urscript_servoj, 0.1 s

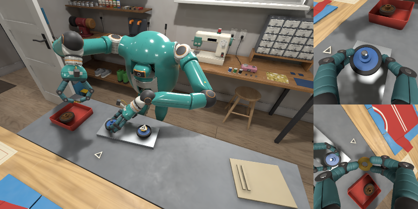R joints 106 48 -54 88 75 -90 95, 617 -77 234, 48 14 -87, 75 -58 32, 23, tips 0 -24 130, 12 16 131, -12 17 131. L joints 69 52 -51 112 -116 47 -88, 530 1 52, 39 -68 -62, -90 -41 -12, 67, tips 0 45 146, 12 -34 147, -12 -43 147. Torso joints 446. Base. Camera 945 386 617, -72 -26 -64, -34 94 1
servoj([1.8471, 0.8455, -0.9433, 1.5292, 1.3003, -1.5694, 1.6504]) # right
rq_move(209) # right
set_thumb([0.000, -0.024, 0.130]) # right
set_index([0.012, 0.016, 0.131]) # right
set_middle([-0.012, 0.017, 0.131]) # right
servoj([1.2004, 0.9153, -0.8817, 1.9544, -2.0220, 0.8220, -1.5432]) # left
rq_move(120) # left
set_thumb([0.000, 0.045, 0.146]) # left
set_index([0.012, -0.034, 0.147]) # left
set_middle([-0.012, -0.043, 0.147]) # left
set_torso([0.446])
set_base([0.000, 0.000, 0.0000])

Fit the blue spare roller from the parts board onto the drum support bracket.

servoj([1.8456, 0.7727, -0.9571, 1.4283, 1.3845, -1.6401, 1.6220]) # right
rq_move(239) # right
set_thumb([0.000, -0.015, 0.125]) # right
set_index([0.012, 0.012, 0.129]) # right
set_middle([-0.012, 0.011, 0.128]) # right
servoj([1.2016, 0.9200, -0.8790, 1.9592, -2.0183, 0.8249, -1.5417]) # left
rq_move(105) # left
set_thumb([0.000, 0.049, 0.146]) # left
set_index([0.012, -0.039, 0.147]) # left
set_middle([-0.012, -0.047, 0.147]) # left
set_base([0.000, 0.000, -0.0001])
